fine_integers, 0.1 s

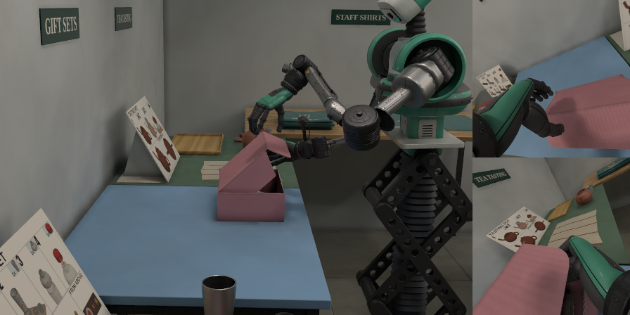R 480 -130 141, 94 5 -35, 5 -100 0, 0, tips 16 37 124, 22 50 125, 4 51 124, -12 51 122, -28 49 109. L 471 90 276, 4 -10 -99, -94 -33 -1, 67, tips 15 -5 124, 21 -88 126, 4 -88 125, -12 -88 121, -27 -90 109. Base. Camera 542 1999 644, 1 -97 -23, -100 -1 2
48030,-12954,14110,-25519,-625,-17800,0,1622,3701,12442,2181,4953,12529,440,5143,12351,-1248,5065,12168,-2800,4925,10949,47116,8975,27649,25075,-17850,1471,6716,1514,-550,12434,2123,-8766,12558,419,-8764,12524,-1229,-8809,12143,-2730,-8992,10897,0,0,0

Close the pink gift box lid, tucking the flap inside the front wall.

48077,-12956,14020,-25550,-655,-17771,0,1521,5133,11925,2072,4281,12238,447,4951,12256,-1233,4977,12134,-2796,4922,10949,47110,3180,27709,24322,-18913,45,6720,1530,-626,12434,2120,-8781,12558,418,-8842,12524,-1225,-8811,12139,-2734,-9009,10900,-4,9,2
